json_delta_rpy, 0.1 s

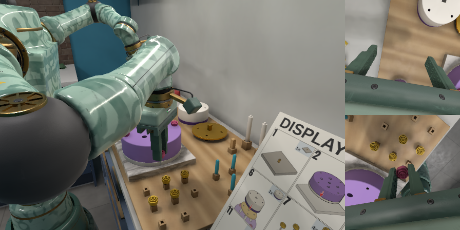R 367 -293 144, 1 0 -100, -64 -77 0, 21. L 447 190 192, 34 3 -94, 9 -100 0, 91. Base. Camera 256 -721 431, 29 87 -40, 95 -32 -1

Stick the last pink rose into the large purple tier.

{"right": {"position": {"x": 5.5, "y": 19.9, "z": 5.1}, "grip": 0.00}}
